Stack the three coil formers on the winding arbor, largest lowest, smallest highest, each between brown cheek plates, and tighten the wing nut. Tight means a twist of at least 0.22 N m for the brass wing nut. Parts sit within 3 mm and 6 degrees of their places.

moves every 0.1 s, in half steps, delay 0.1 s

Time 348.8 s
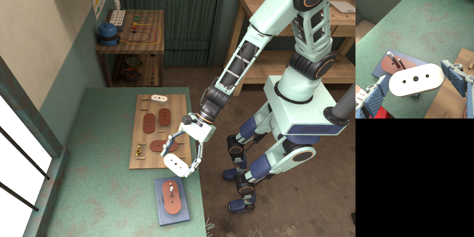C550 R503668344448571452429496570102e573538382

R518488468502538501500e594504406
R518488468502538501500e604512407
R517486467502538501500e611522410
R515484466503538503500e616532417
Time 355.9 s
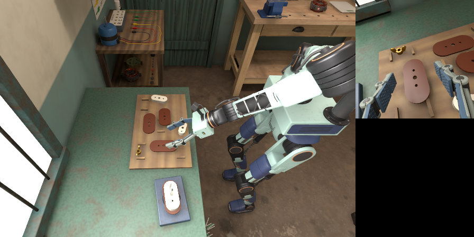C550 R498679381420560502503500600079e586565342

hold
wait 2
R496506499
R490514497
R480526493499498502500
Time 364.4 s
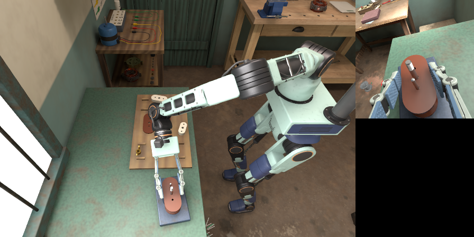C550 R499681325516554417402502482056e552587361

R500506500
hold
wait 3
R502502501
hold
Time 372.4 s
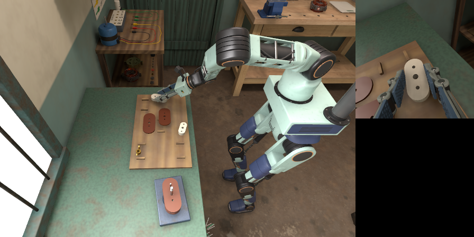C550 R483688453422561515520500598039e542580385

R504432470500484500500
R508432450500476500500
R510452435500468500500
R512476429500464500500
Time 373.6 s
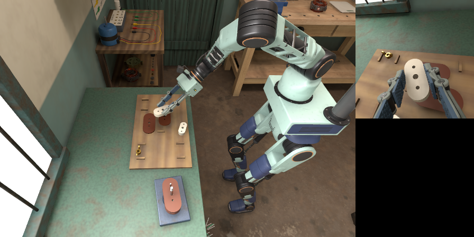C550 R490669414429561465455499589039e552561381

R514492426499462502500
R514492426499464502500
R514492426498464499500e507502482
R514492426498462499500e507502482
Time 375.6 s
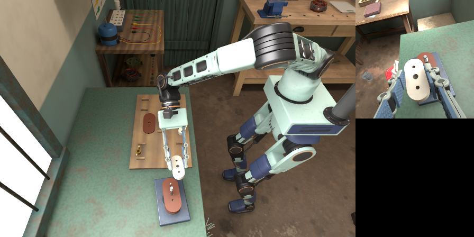C550 R504662341513562423401499483039e559566364

hold
hold
R496500492
R494500479
R488502461
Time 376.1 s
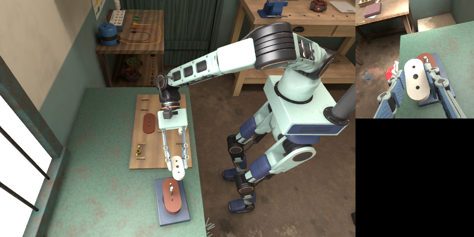C550 R504661341513562422401499483039e559566364

R485504446
R485504440501500498500
R485504446e505516481
R488510467
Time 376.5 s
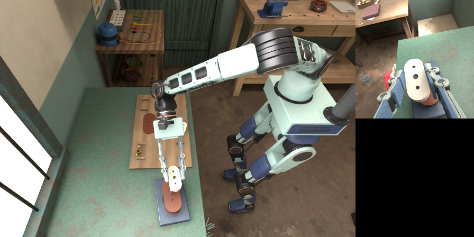C550 R501662330514562423402500482039e560568362

R494518485
R498516496
R500510500
R502508501
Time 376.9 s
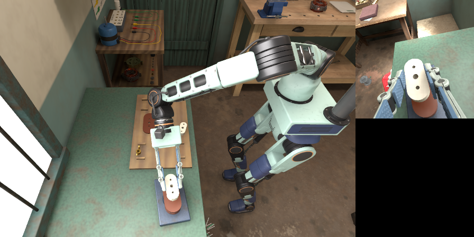C550 R499665325513562423401500483039e559572360

R502506501
R500504500
hold
hold
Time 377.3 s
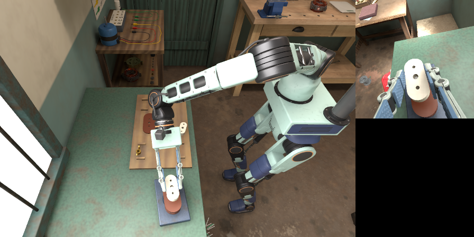C550 R499666325513562423401500483039e559572360

hold
R500504500
R500508500
R500510500
R500512500500498500500
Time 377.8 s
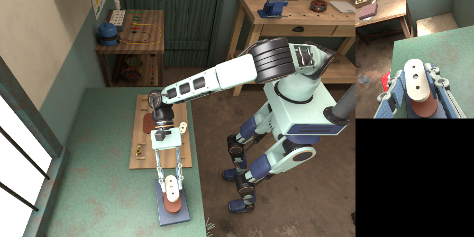C550 R499667325513562423401500483039e559573360

R500518500
R499524502
R500530503
R502534501
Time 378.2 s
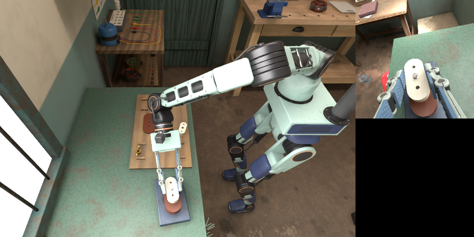C550 R499671325514562423402500482039e557576360

R500530500
R500522500
R500514500
R500510500
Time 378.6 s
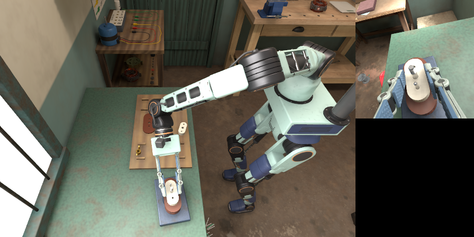C550 R499678325514562423402500482039e555580360

hold
hold
R502504501501500498518
hold
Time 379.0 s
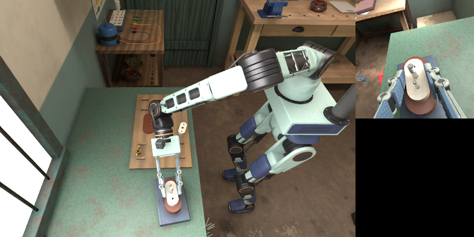C550 R499678325514562423402500482039e555580360

hold
hold
hold
hold
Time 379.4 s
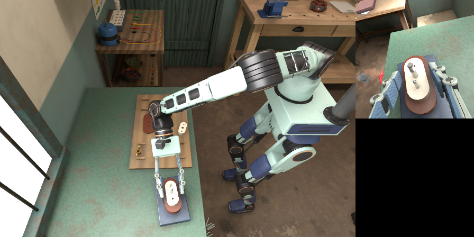C550 R499679325514562423402500482057e555581360

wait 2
R499494507
R496486517
R493474533e498488509
R489464551e496484515
R487456569
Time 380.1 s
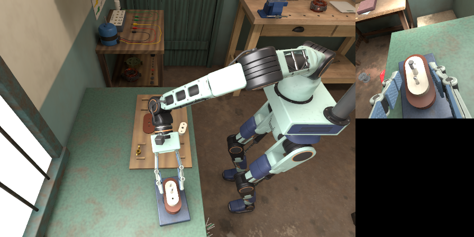C550 R499676329514562423402500482057e555579361

R484458588500502500503
R485474599
R488492605502502501504
R490506606503504500500e470512543
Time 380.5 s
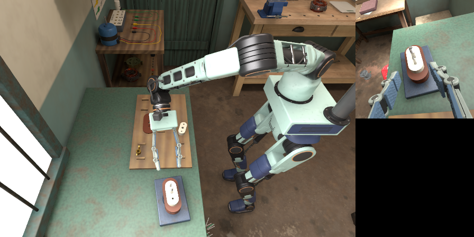C550 R496668348513563423401500483060e551574369

R489512608503504500500e467520546
R489516608503504500500e468522551
R487514606503504500505e470520555
R489514608503504500500e469524560
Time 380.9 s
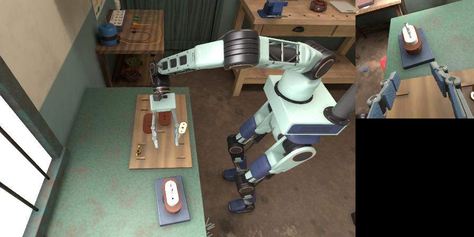C550 R494670372510564424401500486063e544578379

R489514608503504500503e472524562
R490516606503504500500
R489516608503504500503e479512581
R488516605503504503500e482512584
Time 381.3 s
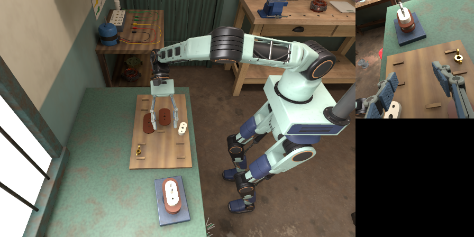C550 R491673396508566425401500489071e538583394

R490514603503504503500e487518575
R492512585503504500500e492512572
R493510567e496508564
R493506549502502501500e500506541
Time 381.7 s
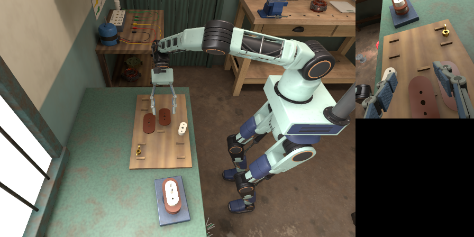C550 R490676416506567426400500492074e535586411

R495504527502502501500
R498502512
hold
hold
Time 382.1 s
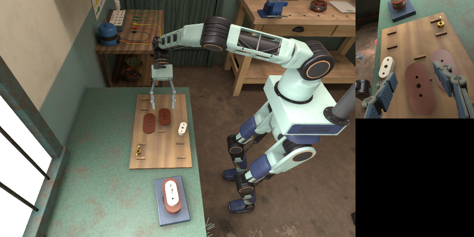C550 R489677425505568427400500493074e535588418

hold
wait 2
R499506494
R502514488
R504526477
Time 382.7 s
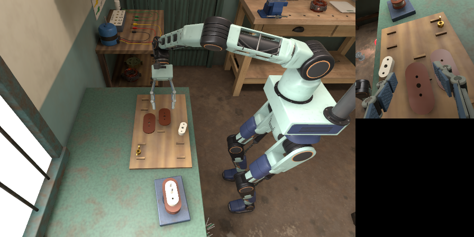C550 R489678425505568427400500493074e535588418

R506536471500502500500
R505544475
R504544483
R502532491
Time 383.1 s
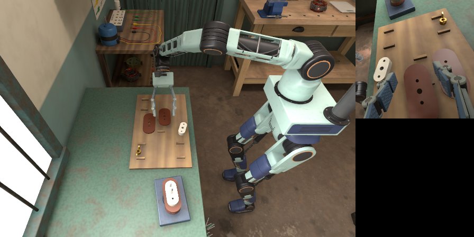C550 R490685420504568426400500494074e534591415

R501522496
R500510500500500500503
hold
hold
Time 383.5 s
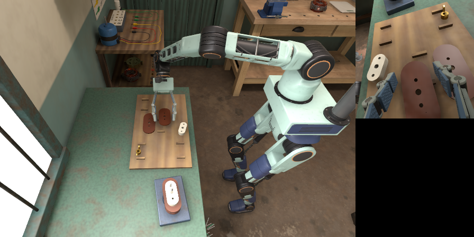C550 R490690419504568426400500494075e534594415

R500500500500500500467
hold
hold
hold
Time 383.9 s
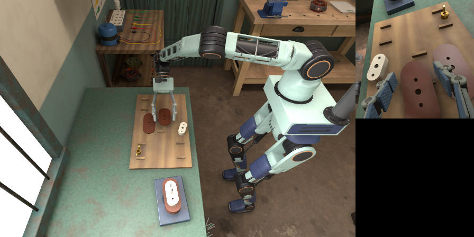C550 R490691419504567426400500494071e534594415

hold
hold
hold
hold
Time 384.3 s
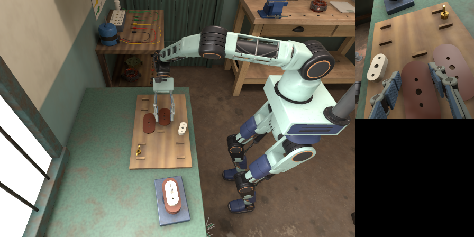C550 R490691419504567426400500494056e534594415

R500492500
R500480500
R501462496
R502446488
